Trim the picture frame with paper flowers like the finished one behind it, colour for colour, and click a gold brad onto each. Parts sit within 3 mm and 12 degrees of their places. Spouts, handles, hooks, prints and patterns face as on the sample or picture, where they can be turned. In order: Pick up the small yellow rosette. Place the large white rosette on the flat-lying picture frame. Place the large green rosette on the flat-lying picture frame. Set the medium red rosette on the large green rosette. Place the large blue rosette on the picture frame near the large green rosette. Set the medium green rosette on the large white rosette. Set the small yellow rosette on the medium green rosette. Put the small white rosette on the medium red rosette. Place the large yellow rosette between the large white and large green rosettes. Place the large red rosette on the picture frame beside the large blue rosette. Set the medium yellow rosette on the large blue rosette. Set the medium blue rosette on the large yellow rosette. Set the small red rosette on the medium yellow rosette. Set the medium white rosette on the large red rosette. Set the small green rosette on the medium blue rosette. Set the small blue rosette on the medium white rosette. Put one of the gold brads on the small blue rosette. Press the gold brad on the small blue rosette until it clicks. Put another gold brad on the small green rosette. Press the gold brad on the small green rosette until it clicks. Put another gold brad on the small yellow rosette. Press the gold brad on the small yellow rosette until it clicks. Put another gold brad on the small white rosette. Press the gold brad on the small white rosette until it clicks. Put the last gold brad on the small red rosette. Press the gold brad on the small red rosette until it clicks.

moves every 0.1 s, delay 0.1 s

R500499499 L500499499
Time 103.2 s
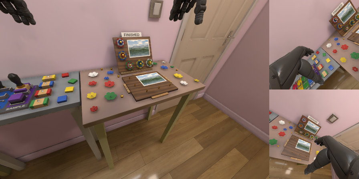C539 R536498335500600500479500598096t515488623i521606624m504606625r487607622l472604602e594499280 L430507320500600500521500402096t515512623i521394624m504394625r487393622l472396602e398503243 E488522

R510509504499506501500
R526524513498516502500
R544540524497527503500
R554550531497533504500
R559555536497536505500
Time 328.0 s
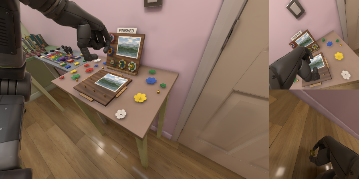C542 R575757195499600502560502420011t515530624i515566625m507544570r490541563l479540557e553632205 L465528325500600500455500410019t516477606i517429608m506456574r490460566l478461560e396534308 E520526

B496569471
B496567472
B496564474
B496561476
B496557477
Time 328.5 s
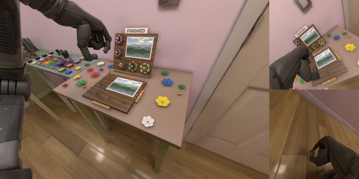C542 R578757197499600502560502420011t515530624i515566625m507544570r490541563l479540557e557633206 L467529326500600500456500410019t516477606i517429608m506456574r490460566l478461560e399535308 E520526

B496552478
B497547480
L502498498 B497542482
B497536485
B498531488
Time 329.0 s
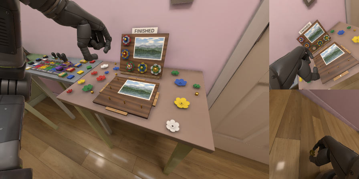C542 R578758196499600502561502421011t515530624i515566625m507544570r490541563l479540557e558633206 L466529326500600500457500410019t516477606i517429608m506456574r490460566l478461560e399535306 E520526

B498526490
B498520492
B499513494
B500506497
hold
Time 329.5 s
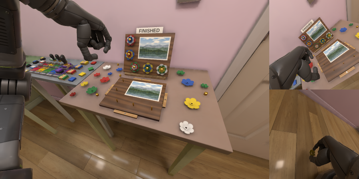C542 R583761196499600502560502420011t515530624i515566625m507544570r490541563l479540557e564636205 L472532325500600500456500410019t516477606i517429608m506456574r490460566l478461560e406538306 E520526

hold
hold
hold
hold
hold
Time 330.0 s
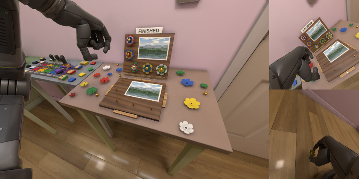C542 R583761196499600502561502420011t515530624i515566625m507544570r490541563l479540557e565636205 L472532325500600500456500410019t516477606i517429608m506456574r490460566l478461560e405538305 E520526

R500499500
R502496501500499500500
R504491502500498500500
R508484503500496500500
R512476504500494500500
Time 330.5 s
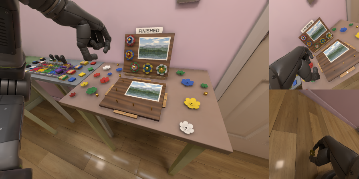C542 R584759196499600502562502422011t515530624i515566625m507544570r490541563l479540557e575634206 L472532325500600500456500410019t516477606i517429608m506456574r490460566l478461560e405538305 E520526

R518466507500492500500
R520458508500491500500
R522452510500489500500
R523449511500488501500
R524448512501488501500
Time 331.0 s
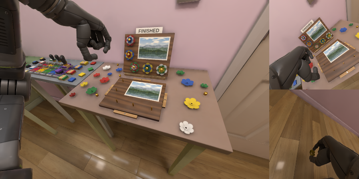C542 R594739200499600501574502433011t515530624i515566625m507544570r490541563l479540557e603617206 L472532325500600500456500410019t516477606i517429608m506456574r490460566l478461560e405538305 E520526

R523448512501488500500
R522448512500488500500
R522448513500487500500
R522448513500487500500e527457491
R521448514500487500500
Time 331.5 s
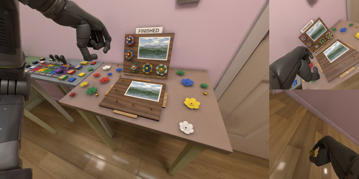C542 R606712206498600502587502450010t515530624i515566625m507544570r490541563l479540557e621595202 L472532325500600500456500410019t516477606i517429608m506456574r490460566l478461560e405538305 E520526

R520448515500488500500
R520447515500488499500
R519447516500487499500
R518447516500487500500
R518446517500487500500
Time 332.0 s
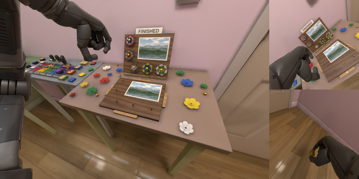C542 R616685214499600501595502470010t515530624i515566625m507544570r490541563l479540557e629574189 L472532325500600500456500410019t516477606i517429608m506456574r490460566l478461560e405538305 E520526

R516447517500488500500
R516447517500487499500
R515446518500487499500
R514446518500488500500
R512446519500488500500
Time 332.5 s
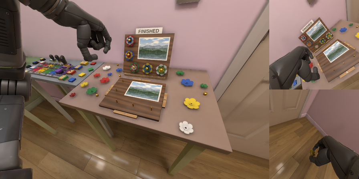C542 R624658223499600501600501492010t515530624i515566625m507544570r490541563l479540557e626558169 L472532325500600500456500410019t516477606i517429608m506456574r490460566l478461560e405539305 E520526

R511446520500488500500e487489469
R509446521500487499500
R508446521501487500500
R506447521500488500500
R505446522500488500500
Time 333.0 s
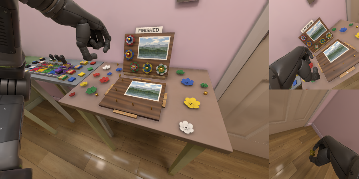C542 R630630234498600501599501513010t515530624i515566625m507544570r490541563l479540557e620553156 L472532325500600500456500410019t516477606i517429608m506456574r490460566l478461560e405538305 E520526

R503446523500488499500
R501446524501488499500e502505503
R498448524500488500500
R496448525500488500500
R494449526500488500500
